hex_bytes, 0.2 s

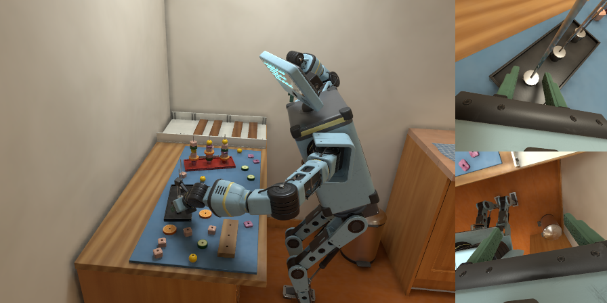R 361 566 1831, 0 100 0, 9 0 100, 110. L -179 830 1151, -46 67 58, 78 0 62, 42. Base. Camera 1761, 1 45 89, 100 -2 0

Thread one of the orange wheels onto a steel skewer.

8008008008008008000007DB7DC72A8008008005C6800800800
